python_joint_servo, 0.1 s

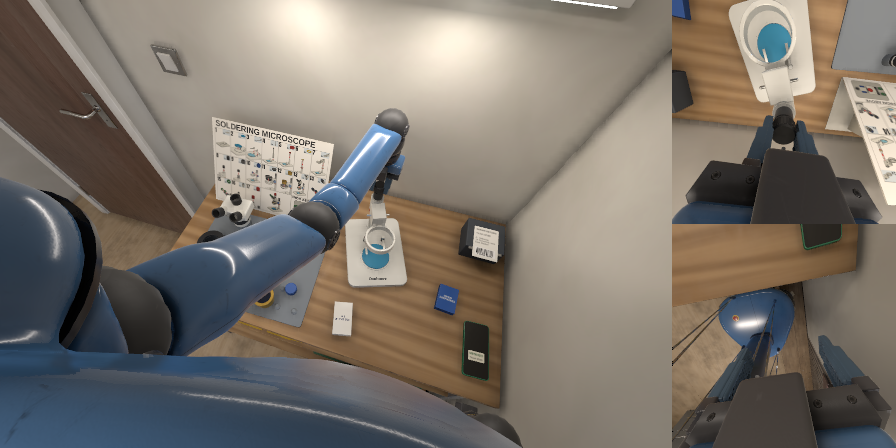R joints 8 -53 136 0 -80 -8, 136 -222 147, 5 0 -100, 0 -100 0, 94. L joints -15 44 52 0 -97 -169, 660 63 238, 0 0 -100, 7 100 0, 31. Torso joints 831. Base. Camera 95 20 942, 49 15 -86, 30 -95 0
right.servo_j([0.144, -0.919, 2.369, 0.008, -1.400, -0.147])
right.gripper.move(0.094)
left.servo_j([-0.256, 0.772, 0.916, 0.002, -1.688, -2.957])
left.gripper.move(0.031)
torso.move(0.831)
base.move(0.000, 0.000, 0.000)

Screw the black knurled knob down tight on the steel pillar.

left.servo_j([-0.256, 0.773, 0.914, 0.002, -1.687, -2.957])
left.gripper.move(0.041)
